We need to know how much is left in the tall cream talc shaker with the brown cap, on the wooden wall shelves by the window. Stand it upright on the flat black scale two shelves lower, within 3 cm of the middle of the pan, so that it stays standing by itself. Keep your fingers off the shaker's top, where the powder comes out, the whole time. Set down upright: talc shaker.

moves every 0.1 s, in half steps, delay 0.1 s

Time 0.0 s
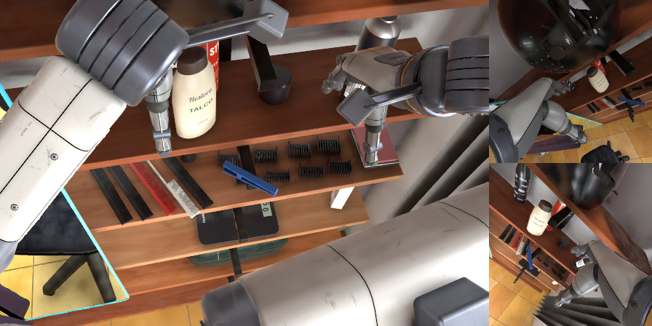C560 R542618336500600501467499595096t515488623i521606624m504606625r487607622l472604602e615591322 L481601328501600500533500406096t515512623i521394624m504394625r487393622l472396602e449589263

hold
Le498504508
Le493512520
Le490516528
Le490518531
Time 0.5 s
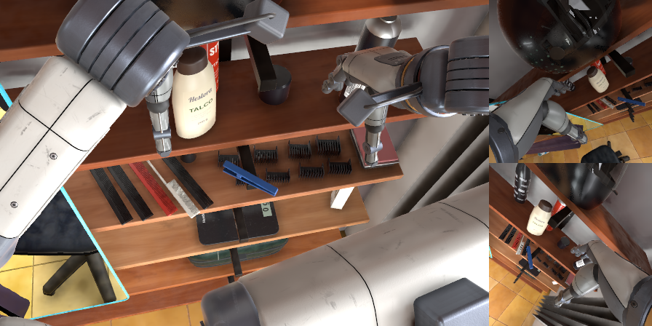C560 R542618336500600501467499595096t515488623i521606624m504606625r487607622l472604602e615591322 L481601328501600500533500406096t515512623i521394624m504394625r487393622l472396602e448590265

Le492518532
Le495518532
L500502500502500499500t500491501i500509501m500509500r500510500l500507504e494518526
L498506501502500495500t500494502i500503501m500502500r500506500l500504502e490516510
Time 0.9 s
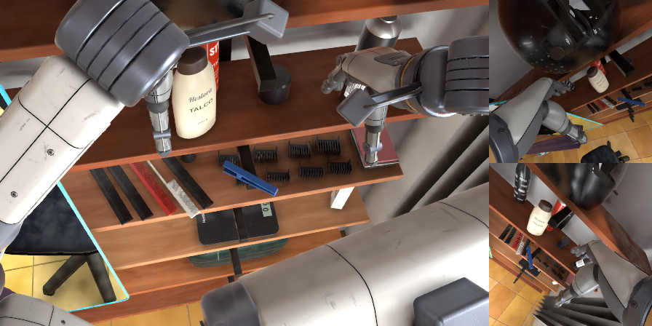C560 R542618336500600501467499595096t515488623i521606624m504606625r487607622l472604602e615591322 L481601328501600500533500406096t515512623i521395624m504394625r487393622l472396602e447594272

L497514502505500488500t500496501i500503501m500502500r500502500l500501501
L497524502509498483500t500495500i500504500m500505500r500505500l500504502
L493532504511498478500t500497500i500505500m500505500r500505500
L491536505513498474500m500505500l500503501
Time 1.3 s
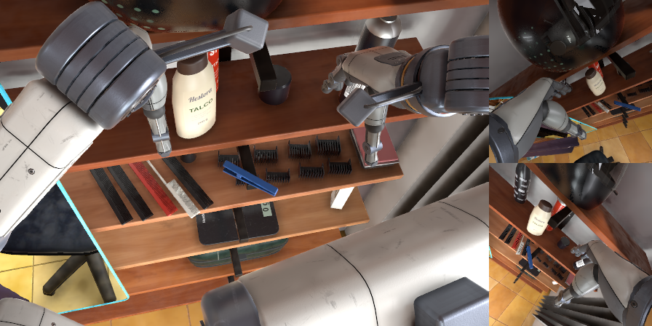C560 R542618336500600501467499595096t515488623i521606624m504606625r487607622l472604602e615591322 L480605329513599507534502406084t515502625i521404626m504402625r488403622l472403606e441601271

L490542508516498471500t500499500i500500499m500501500r500502500
L491544509517498468500t500487501i500506501m500504500
L491544512517496468500t500500499i500502500m500502500
L490542515515496469500t500496500i500504500m500502500
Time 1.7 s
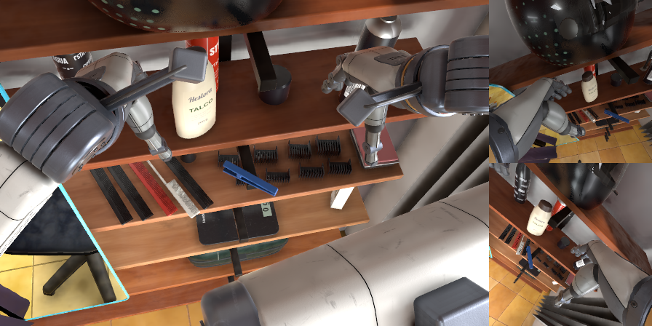C560 R542618336500600501467499595096t515488623i521606624m504606625r487607622l472604602e615591322 L479615332535592519537506407075t515496626i521407626m504405625r488405622l473408608e432614263

L492542518515496469500t500505499i500498500
L491542521515494469500i500498500
L491542521516494471500i500498500
L492542523516494471500
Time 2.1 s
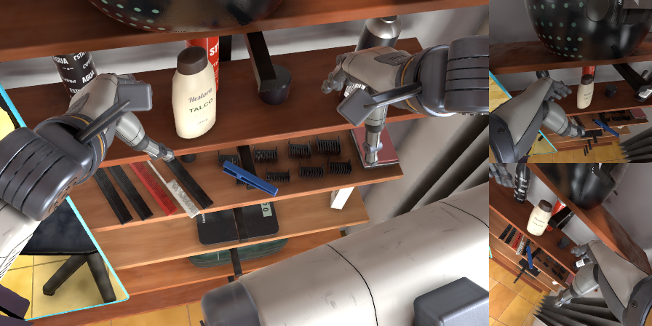C560 R542618336500600501467499595096t515488623i521606624m504606625r487607622l472604602e615591322 L478624336554579531542507410080t515500625i521405626m504405625r488405622l473408608e429626253

L491538525516492471500
L492538527515490469500
L493538529515490469500
L493538529516492471500
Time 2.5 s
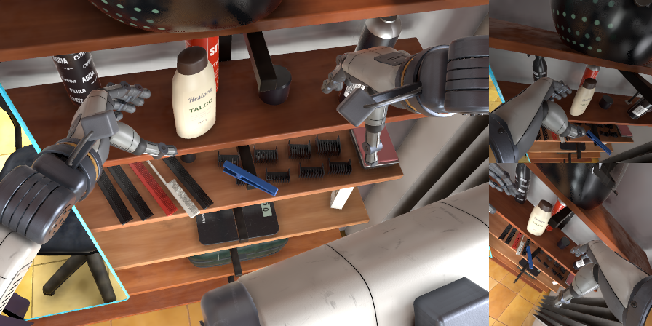C560 R542618336500600501467499595096t515488623i521606624m504606625r487607622l472604602e615591322 L477632343567560543550507414080t515500625i521405626m504405625r488405622l473408608e428633245

L493538529516492471500
L490536528516490471500
L490536528516490471500
L490536528516492471500
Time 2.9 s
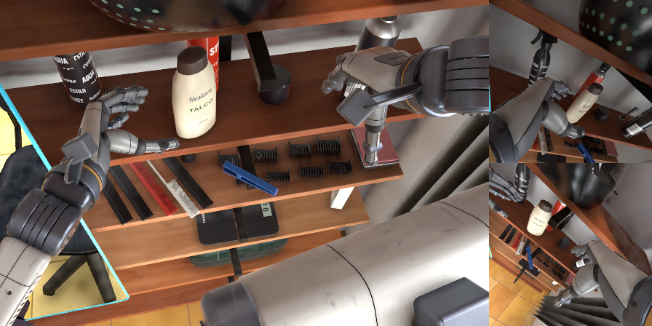C560 R542618336500600501467499595096t515488623i521606624m504606625r487607622l472604602e615591322 L475639349575539554557506418080t515500625i521405626m504405625r488405622l473408608e429636242

L490534524514494472500
L491524517511496478500
L491518512509496483500
L492516511510496485500
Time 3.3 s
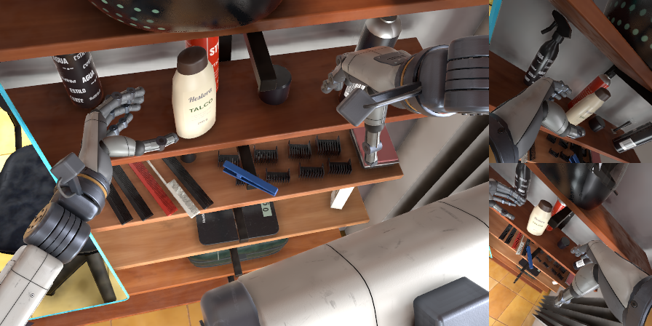C560 R542618336500600501467499595096t515488623i521606624m504606625r487607622l472604602e615591322 L473644353578522559560503420080t515500625i521405626m504405625r488405622l473408608e429638242

L494518510507498484500
L496514509507500487500
L495512507506500490500
L497512506504500491500
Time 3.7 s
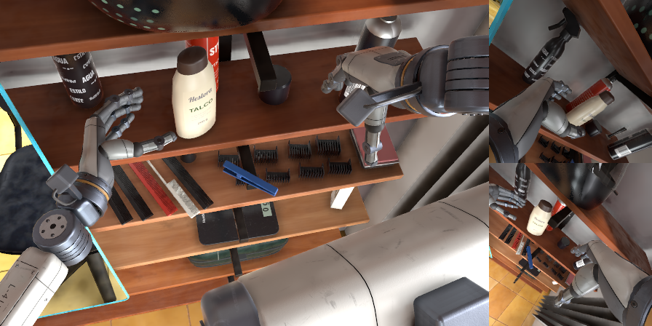C560 R542618336500600501467499595096t515488623i521606624m504606625r487607622l472604602e615591322 L472648356579510560561501420080t515500625i521405626m504405625r488405622l473408608e429643244

L497510504504500491500
L493512504506498490500
L491512505506498490500
L491510505505498493500
